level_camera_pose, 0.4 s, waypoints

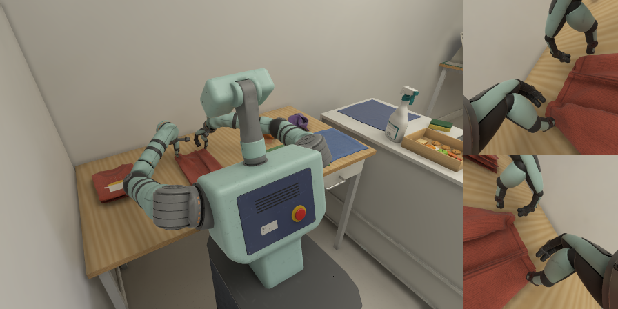R -178 702 1161, -1 100 1, -80 -2 60, 32, tips 12 17 104, 18 61 105, 3 62 105. L -292 701 1102, 0 100 2, 15 2 -99, 32, tips 13 -17 104, 18 -62 105, 3 -62 105. Base. Camera 1523, -2 55 84, 100 4 0
R455675540499600501420498560032t500500500i500500500m500500500 L427675525500600502515502401032t500500500i500500500m500500500 B500500500

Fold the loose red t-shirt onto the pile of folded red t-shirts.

R454682541500600500420500560032 L427682527500600500515500401032
